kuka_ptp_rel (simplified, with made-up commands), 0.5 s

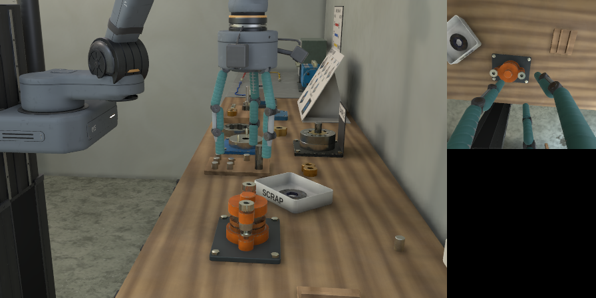R joints 1 35 21 97 -20 72 76, 508 -215 1059, 0 0 -100, 74 -67 0, 80. Torso joints 803. Base. Camera 549 -1053 1295, -9 96 -28, 100 10 0

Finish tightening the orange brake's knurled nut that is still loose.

END
